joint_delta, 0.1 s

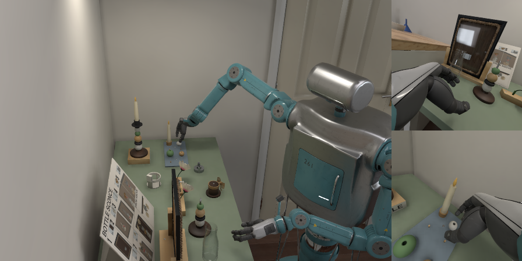R joints 24 108 -76 86 47 -30 148, 228 -788 69, 31 -11 -94, -33 -94 0, 30, tips 15 16 124, 15 78 125, 7 44 75. L joints 13 9 -51 108 -24 -38 100, 444 -91 66, 29 -82 -49, -96 -26 -12, 54, tips 15 -12 124, 21 -81 125, 4 -81 125. Torso joints 278. Base. Camera 1235 632 1068, -54 -69 -48, -79 61 2

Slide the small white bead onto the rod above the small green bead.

R499469471449482534517499t500500500i500500500m500500500 Lt500500500i500500500m500500500 B500500500
